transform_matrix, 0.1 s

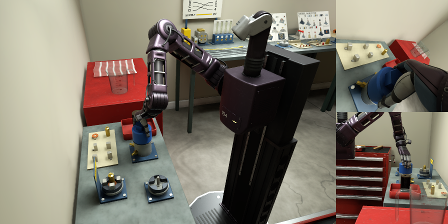R 434 -162 128, 0 0 -100, 20 -98 0, 75, tips 12 -2 105, 18 86 105, 3 85 105, -11 80 102, -23 80 89. Base. Camera 689 589 703, -38 -76 -53, -89 45 0
matrix: 0.979 0.205 0.004 0.434 0.205 -0.979 0.001 -0.162 0.004 0.000 -1.000 0.128; gripper: 0.075; thumb: 0.012 -0.002 0.105; index: 0.018 0.086 0.105; middle: 0.003 0.085 0.105; ring: -0.011 0.080 0.102; little: -0.023 0.080 0.089
base: 0.000 0.000 0.000

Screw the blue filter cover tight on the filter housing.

matrix: 0.996 0.092 -0.003 0.435 0.092 -0.996 -0.001 -0.164 -0.003 0.001 -1.000 0.127; gripper: 0.060; thumb: 0.015 0.040 0.101; index: 0.017 0.058 0.108; middle: 0.004 0.069 0.105; ring: -0.010 0.076 0.102
